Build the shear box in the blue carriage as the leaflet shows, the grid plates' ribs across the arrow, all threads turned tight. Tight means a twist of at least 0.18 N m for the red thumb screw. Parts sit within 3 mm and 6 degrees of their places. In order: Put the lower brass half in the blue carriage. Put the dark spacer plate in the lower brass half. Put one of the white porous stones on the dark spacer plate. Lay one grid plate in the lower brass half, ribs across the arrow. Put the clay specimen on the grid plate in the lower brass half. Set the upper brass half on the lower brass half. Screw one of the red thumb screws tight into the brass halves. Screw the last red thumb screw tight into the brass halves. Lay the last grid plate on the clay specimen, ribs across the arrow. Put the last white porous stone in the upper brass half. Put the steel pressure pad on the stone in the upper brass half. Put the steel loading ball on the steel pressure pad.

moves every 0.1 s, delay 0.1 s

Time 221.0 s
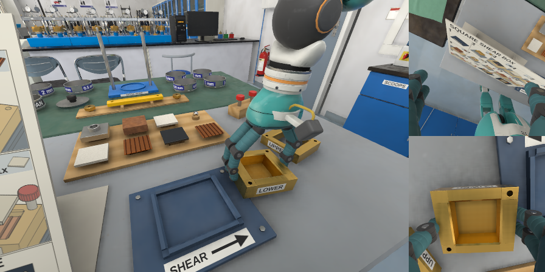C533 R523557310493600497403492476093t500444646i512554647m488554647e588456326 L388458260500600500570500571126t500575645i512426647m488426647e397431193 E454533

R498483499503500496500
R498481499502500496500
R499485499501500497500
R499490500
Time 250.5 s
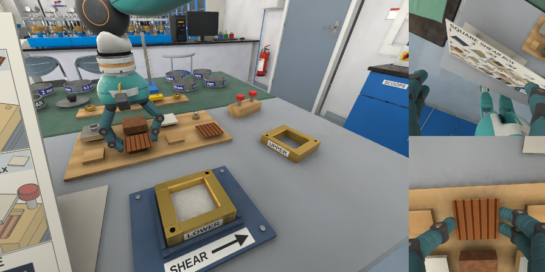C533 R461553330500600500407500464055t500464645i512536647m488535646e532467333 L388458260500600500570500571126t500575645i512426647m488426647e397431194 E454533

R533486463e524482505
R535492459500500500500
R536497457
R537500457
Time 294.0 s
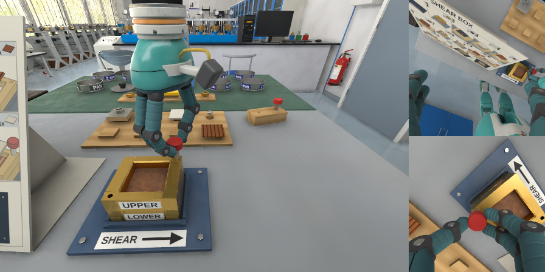C533 R485541307499600500430500428016t500482645i512517646m488514646e557463313 L407458296500600500591500541126t500575645i512426647m488426647e391431231 E475533

R501500496500556500500
R501500495500555500500
R500500495499555500500e500500500
R500500495499555501500e499499500
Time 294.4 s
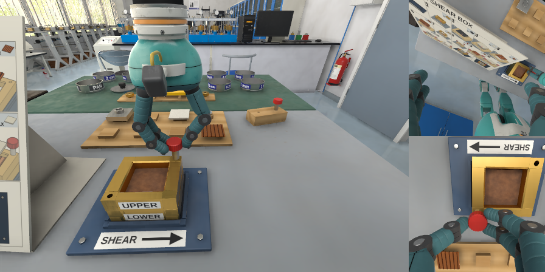C533 R485541307500600501400500503016t500482645i512517646m488514646e557463313 L408458296500600500591500541126t500575645i512426647m488426647e391431231 E475533

R499500495500556501500e499500500
R499500495500555500500e499501500
R498500496499555500500e498501500
R497500496499555501500m500494498e499502500
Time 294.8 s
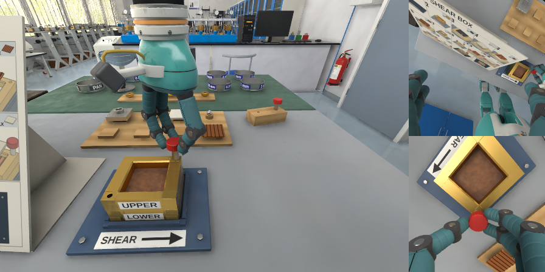C533 R485541307500600501443500582016t500483644i512518647m488515646e557463313 L408458296500600500591500541126t500575645i512426647m488426647e391431231 E475533

R497500497500556501500e499502500
R497500497500556501500
R497500498500555501500
R497500498500555501500e498501500
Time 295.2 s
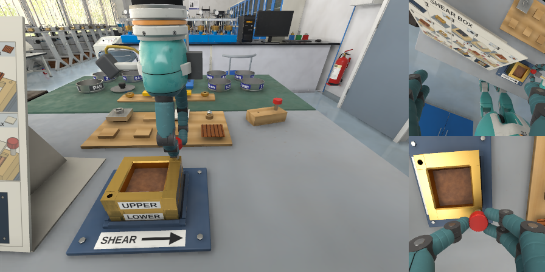C533 R485541306500600500522500597016t500483644i512518647m488515646e557464313 L408458296500600500591500541126t500575645i512426647m488426647e391431231 E475533

R497500499500555500500
R497500500500555500500
R498500500500543501500t500503499i500496499m500497499
R498500500500521501500t500501500i500499500m500500501
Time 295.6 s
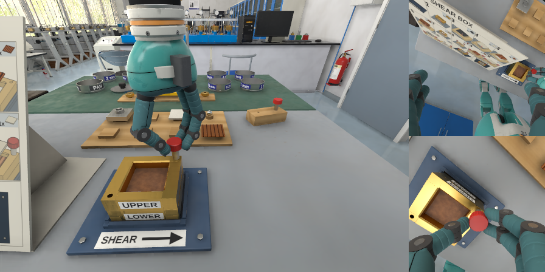C533 R484541306501600500581499559016t500483644i512518647m488515646e556465313 L408458296500600500591500541126t500575645i512426647m488426647e391431231 E475533

Rt500498500i500502500m500502500
Rt500497500i500503500m500503500
R499501500500500500500
Rt500499500
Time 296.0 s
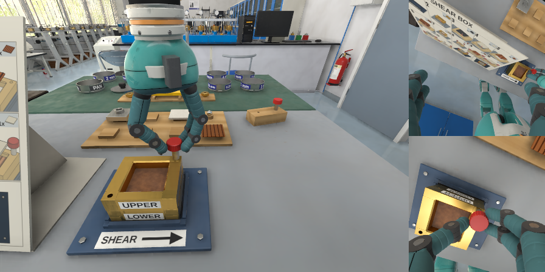C533 R484541306500600500590500543020t500481644i512520647m488517647e557465313 L408458296500600500591500541126t500575645i512426647m488426647e391431231 E475533

hold
hold
R500500500500488500500e500497500
R500500499500466500500
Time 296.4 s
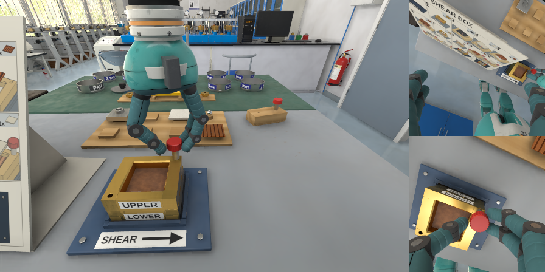C533 R484541306500600500590500544023t500480644i512522647m488519646e557465313 L408458296500600500591500541126t500575645i512426647m488426647e391431231 E475533

R500500499500450500500
R501500499500445500500m500500499e501497500
R501500500500444500500
R500499500500444500500
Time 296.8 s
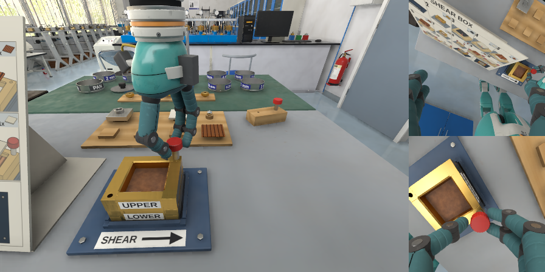C533 R484541306499600500538500593023t500480644i512522647m488520646e557464313 L408458296500600500591500541126t500575645i512426647m488426647e391431231 E475533

R501500500500445499500
R501500500500445499500m500498500e500497500
R501500500499444500500
R500500500499444500500
